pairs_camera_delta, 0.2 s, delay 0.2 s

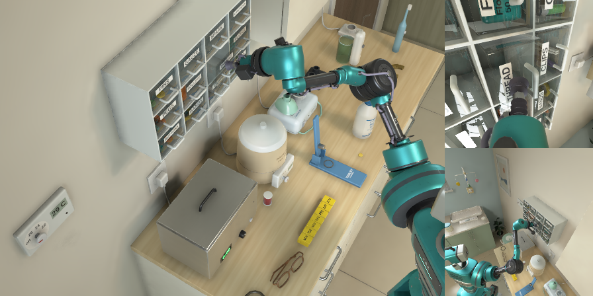R 15 -205 1316, -72 -4 70, 53 62 58, 40. Camera 1466, -3 -62 -78

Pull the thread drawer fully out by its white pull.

position x=+1 y=+5 z=+7 rotation rx=+0.0 ry=-0.1 rz=+0.1
